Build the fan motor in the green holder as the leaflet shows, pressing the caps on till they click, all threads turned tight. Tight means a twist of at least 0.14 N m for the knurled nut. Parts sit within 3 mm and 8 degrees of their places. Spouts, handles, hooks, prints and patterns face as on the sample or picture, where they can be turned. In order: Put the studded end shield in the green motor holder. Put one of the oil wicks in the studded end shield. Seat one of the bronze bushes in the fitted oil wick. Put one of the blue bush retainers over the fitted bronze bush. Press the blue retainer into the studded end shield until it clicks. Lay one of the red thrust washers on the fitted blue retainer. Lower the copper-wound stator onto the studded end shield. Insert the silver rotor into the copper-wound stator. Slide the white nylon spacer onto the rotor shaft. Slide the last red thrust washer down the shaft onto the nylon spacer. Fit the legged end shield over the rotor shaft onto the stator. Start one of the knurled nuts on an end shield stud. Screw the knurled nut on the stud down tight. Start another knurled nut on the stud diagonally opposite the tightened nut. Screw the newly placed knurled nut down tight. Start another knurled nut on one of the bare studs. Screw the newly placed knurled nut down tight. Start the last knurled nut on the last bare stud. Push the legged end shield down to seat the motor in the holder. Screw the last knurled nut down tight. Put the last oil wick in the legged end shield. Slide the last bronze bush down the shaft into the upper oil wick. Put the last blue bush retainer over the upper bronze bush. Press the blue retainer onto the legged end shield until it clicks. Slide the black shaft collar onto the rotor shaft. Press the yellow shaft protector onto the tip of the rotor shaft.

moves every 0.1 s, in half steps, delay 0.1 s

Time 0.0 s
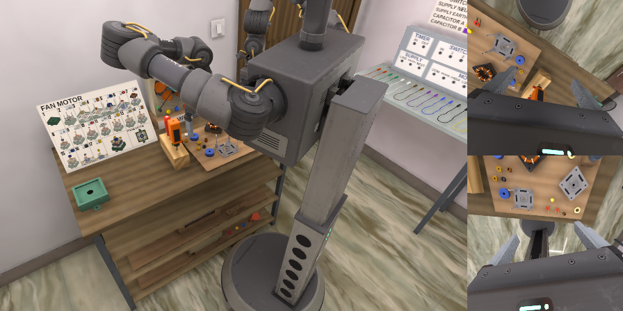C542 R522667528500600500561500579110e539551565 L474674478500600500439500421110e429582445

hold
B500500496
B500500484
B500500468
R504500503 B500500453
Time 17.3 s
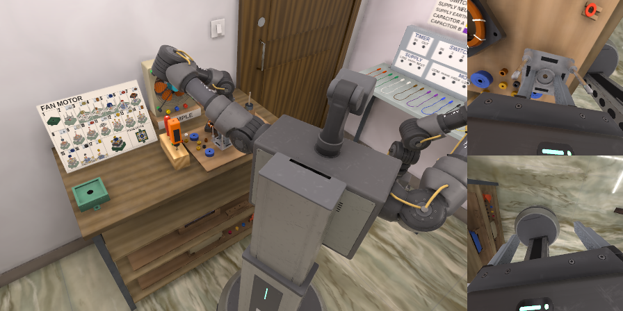C542 R645718435500600500581500442110e682602419 L491718518500600500566500425038e446612492

L429406510500474500500
L426412512501474502500
L423416511501474502500
L418418511500474500500
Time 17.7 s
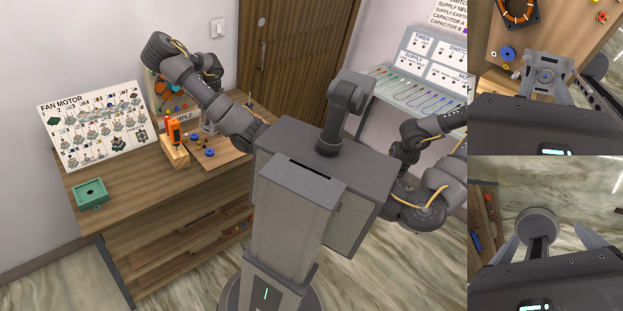C542 R645718435500600500581500442110e682602419 L476699520500600500579500439038e445598473

L414422510500476500500
L410426510501476502500e496486455
L408434507501474502500e495494467
L403442502500474500500
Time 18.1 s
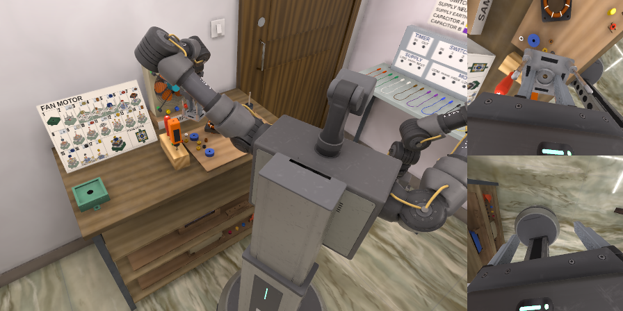C542 R645718435500600500581500442110e682602419 L460685522500600500588500452038e445594464

L399452498498474501500
L397464490499476503500
L400480482501476502500
L401498470501476502500
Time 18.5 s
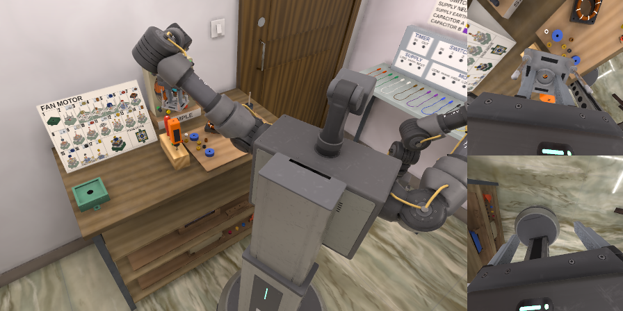C542 R645718435500600500581500442110e682602419 L440675522501600500595499469038e446592460

L402514458499476503500
L408528447499476503500
L413538440500476500500
L419546433500474500500
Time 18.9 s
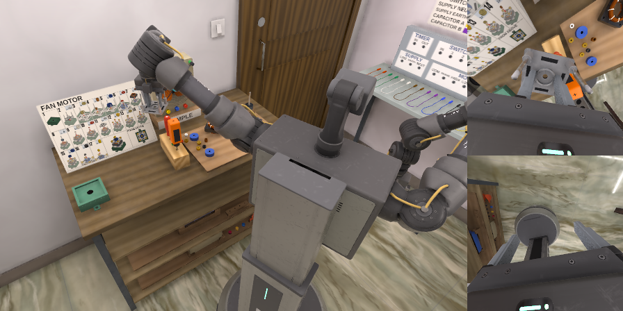C542 R645718435500600500581500442110e682602419 L417678512500600500599500488038e441596454

L424550430499474503500
L429552427499474503500
L433552426500476500500
L436554422500476500500
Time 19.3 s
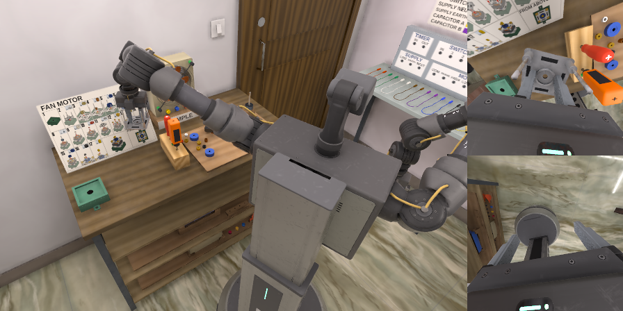C542 R645718435500600500581500442110e682602419 L401689498500600500600500507038e436603446

L436554422499474503500
L438552421499474503500e476544465
L439552420500474500500
L438552419500474500500
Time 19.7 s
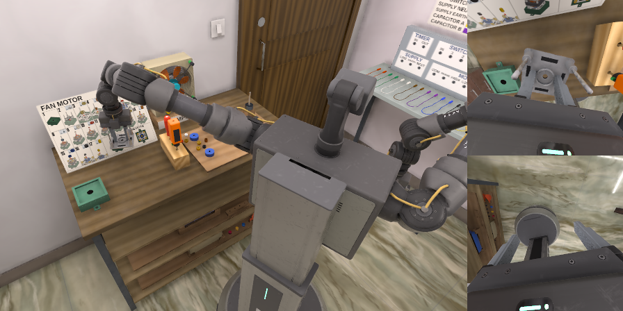C542 R645718435500600500581500442110e682602419 L388700482500600500597500525038e431612438

L438552419498474501500
L438552419499474503500
L441550420501476502500
L442548421500476500500
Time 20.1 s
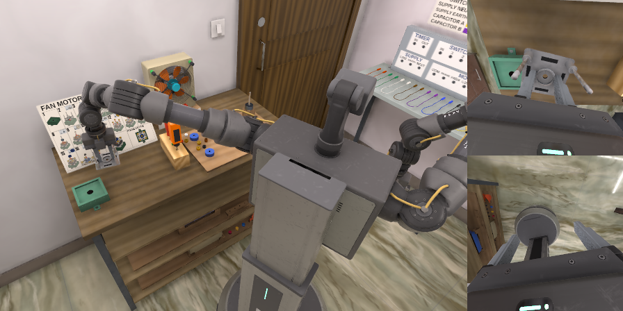C542 R645718435500600500581500442110e682602419 L375712465500600500590500543038e427622434

L446544424498478501500
L452540437499484503500
L462532449
L475524466
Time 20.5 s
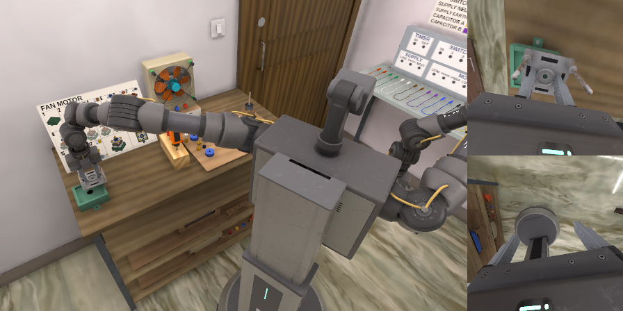C542 R645718435500600500581500442110e682602419 L364721450500600500584500555038e424632434

L484518481
L494512492
L499508498
hold
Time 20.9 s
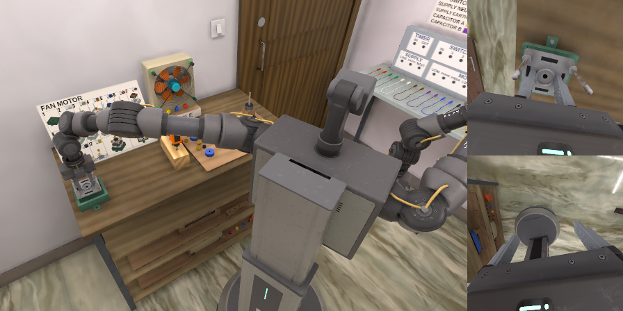C542 R645718435500600500581500442110e682602419 L362725446500600500584500555038e423635435

hold
hold
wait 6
L502500499500498500500
L506500495
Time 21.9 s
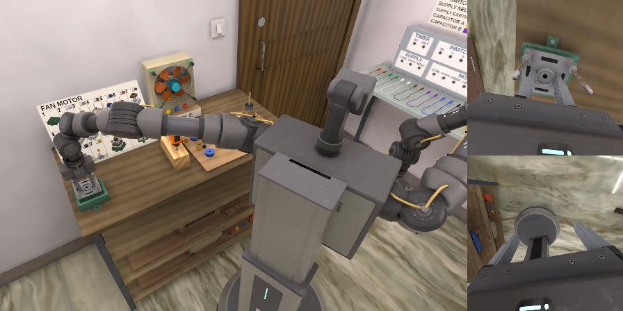C542 R645718435500600500581500442110e682602419 L362725446500600500584500555038e423636435

L510500493500498500500
L510500493
L506504495500498500500
L504508498
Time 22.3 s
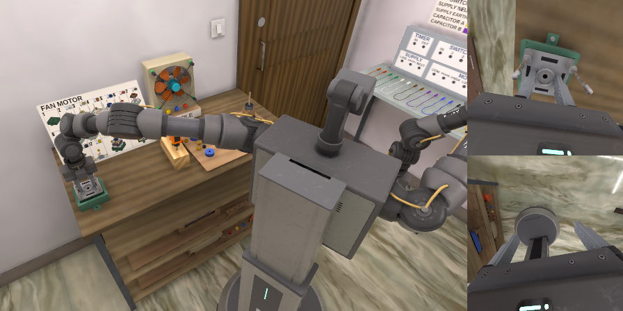C542 R645718435500600500581500442110e682602419 L363726445499600500583500556038e424635432

L500508500
L500508500
hold
L502504499
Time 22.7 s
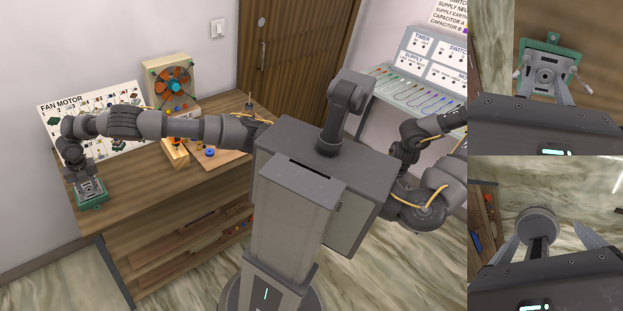C542 R645718435500600500581500442110e682602419 L363728445500600500583500556038e423636432

hold
L500504500
L500506500
L500508500
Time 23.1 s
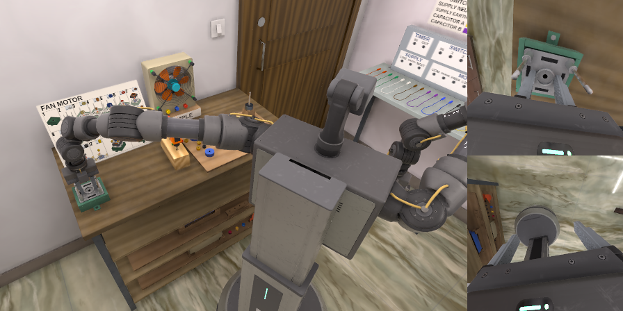C542 R645718435500600500581500442110e682602419 L363729445500600500583500556038e423637432

L500508500
L500506500
L500498500
hold
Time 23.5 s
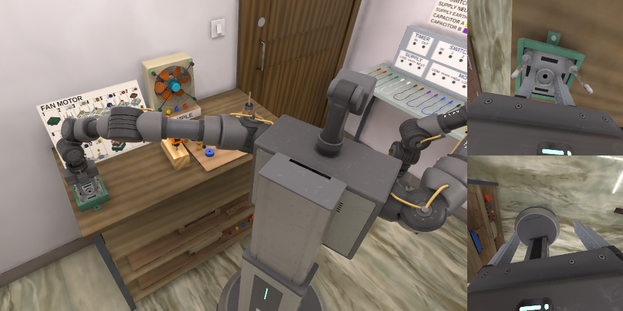C542 R645718435500600500581500442110e682602419 L363730445500600501583500556038e423638432

hold
L502498499
hold
hold
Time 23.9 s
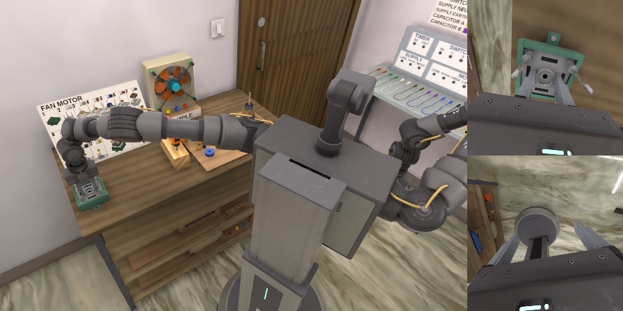C542 R645718435500600500581500442110e682602419 L363730445500600500583500556038e423638432

L500498500500500500518
hold
L500488500
L502476499
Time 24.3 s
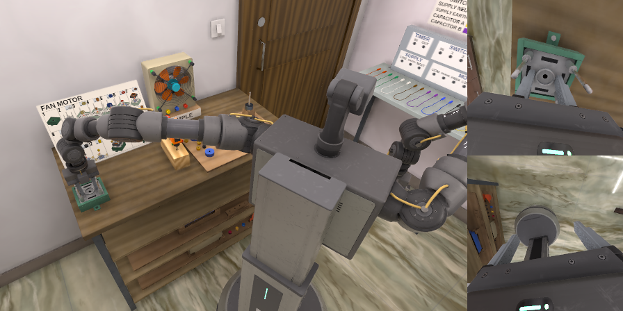C542 R645718435500600500581500442110e682602419 L363730445500600500583500556049e423638432

L502452499
L500432500
L500422500
L503428501
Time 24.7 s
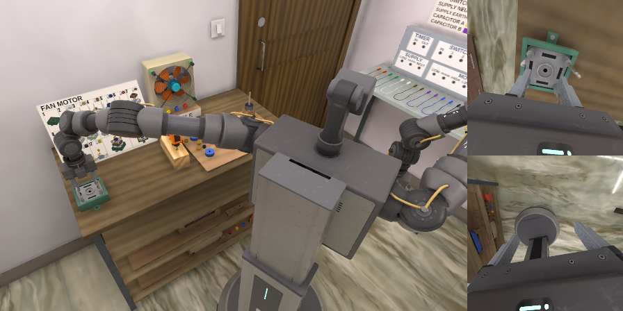C542 R645718435500600500581500442110e682602419 L363721445499600500583500557056e425631432

L509444509499498498500
L515458522499494498493
L531468541500488500500
L544470559500484500500
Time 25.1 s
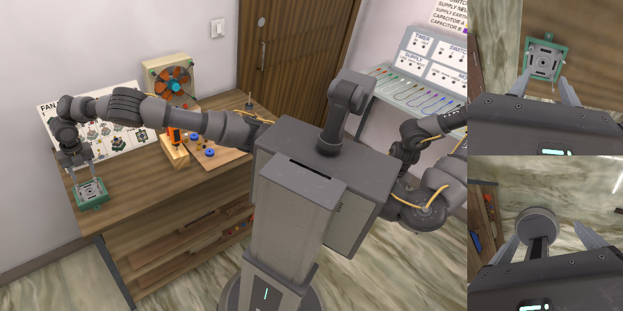C542 R645718435500600500581500442110e682602419 L365709447500600500582500558050e427623434

L557472572502480499500
L564470582502478499500
L566472586502478499500e507482501
L564472587499478498500e505486511
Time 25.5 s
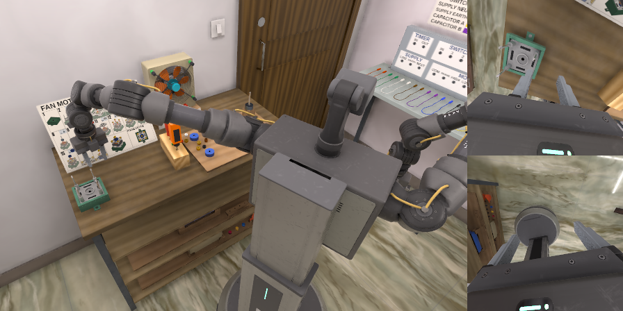C542 R645718435500600500581500442110e682602419 L378702463499600500572500570049e430615432

L566472586499478498500e504486518
L567472588500478500500e511470528
L569472587502478499500e512470534
L569472587501478497500
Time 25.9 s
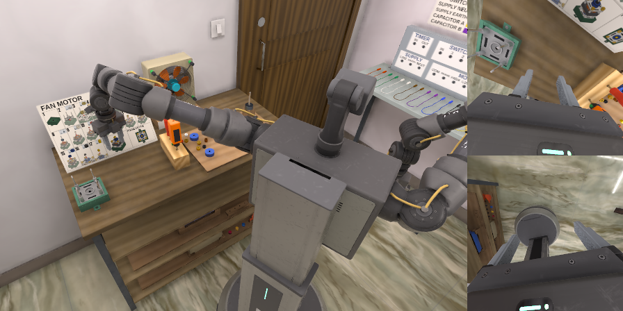C542 R645718435500600500581500442110e682602419 L391696481499600499559501580049e432610437

L567472583501478497500e509478542
L567474583502478499500e514472547
L570474584500478500500
L572474585500478500500
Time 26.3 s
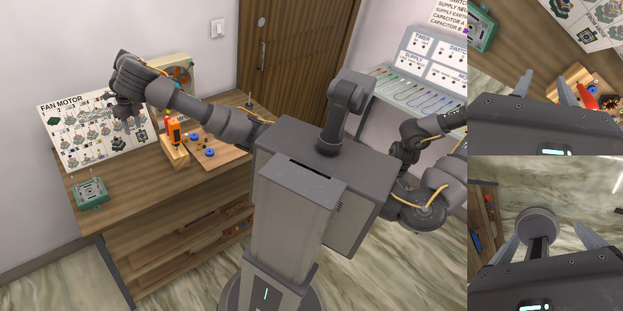C542 R645718435500600500581500442110e682602419 L403691497500600500548500588049e434606444

L572472581502476499500e514482553
L573476578502476499500e522476556
L577480576501478497500
L581484576501478497500
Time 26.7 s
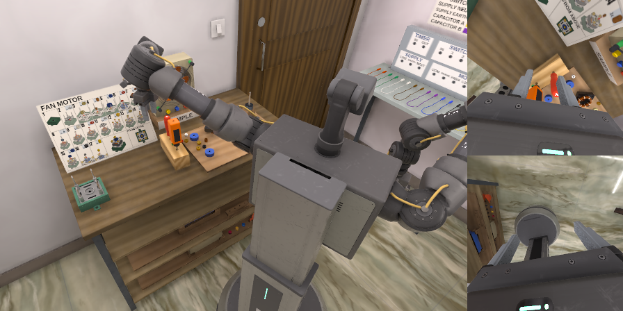C542 R645718435500600500581500442110e682602419 L418685514499600500532500595049e438602455

L584492573500478500500e522486558
L588504567500478500500e524488559
L593516559500478500500
L593528555502478499500
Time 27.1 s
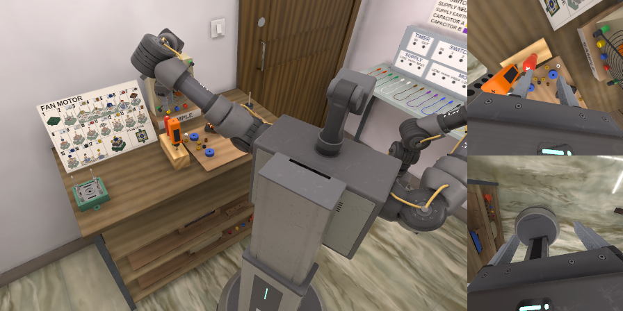C542 R645718435500600500581500442110e682602419 L438684530499600500515501599049e443600471

L590538552501478497500
L586546549501478497500
L586550549500476500500
L589550550500476500500e522528574
